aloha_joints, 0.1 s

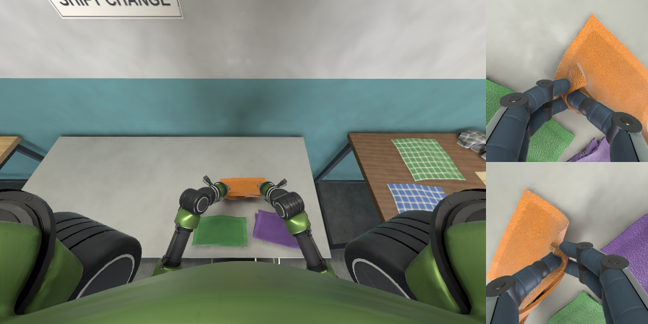R joints -23 -32 136 8 -54 159, 346 -107 917, 24 0 -97, -75 -64 -18, 0, tips 0 -14 144, 12 0 146, -12 1 145. L joints -19 -30 136 21 -61 139, 346 102 916, 23 -1 -97, 57 -81 14, 0, tips 0 8 144, 12 -5 146, -12 -5 146. Torso joints 668. Base. Head 0 60. Camera 97 0 1657, 50 0 -87, 0 -100 0
[-0.333, -0.526, 2.372, 0.369, -1.067, 2.419, 0.00, 0.000, 0.008, 0.144, 0.012, -0.005, 0.146, -0.012, -0.005, 0.146, -0.408, -0.557, 2.382, 0.136, -0.943, 2.776, 0.00, 0.000, -0.014, 0.144, 0.012, 0.000, 0.146, -0.012, 0.001, 0.145, 0.668, 0.000, 0.000, 0.000, -0.001, 1.047]

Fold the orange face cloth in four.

[-0.344, -0.546, 2.361, 0.364, -1.050, 2.424, 0.00, 0.000, -0.022, 0.123, 0.012, 0.021, 0.131, -0.012, 0.020, 0.131, -0.415, -0.578, 2.372, 0.145, -0.931, 2.770, 0.00, 0.000, 0.015, 0.127, 0.012, -0.024, 0.131, -0.012, -0.021, 0.132, 0.668, 0.000, 0.000, 0.000, -0.002, 1.047]
